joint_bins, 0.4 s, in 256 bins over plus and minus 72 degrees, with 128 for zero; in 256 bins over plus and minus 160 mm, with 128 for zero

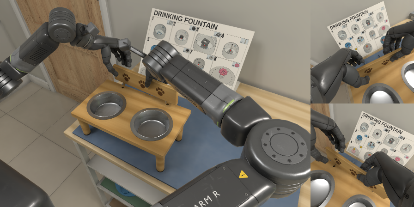R joints 105 34 -93 102 71 -56 73, 544 -17 195, -3 36 -93, 99 17 3, 6, tips 16 36 124, 19 58 125, 4 55 125, -12 50 120, -27 52 109. L joints 71 33 -43 106 57 -86 54, 541 91 212, -2 -36 -93, -99 12 -3, 45, tips 15 -20 124, 21 -78 125, 4 -81 125, -13 -82 122, -28 -84 109. Torso joints 239. Base. Camera 64 -334 681, 59 37 -71, 51 -86 -2

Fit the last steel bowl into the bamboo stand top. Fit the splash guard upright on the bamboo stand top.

128 128 128 128 128 128 128 0 127 128 129 128 128 128 128 128 128 128 128 128 128 128 128 125 127 127 128 125 130 129 93 128 123 128 128 134 129 128 134 128 128 133 128 128 132 128 128 128 128 128
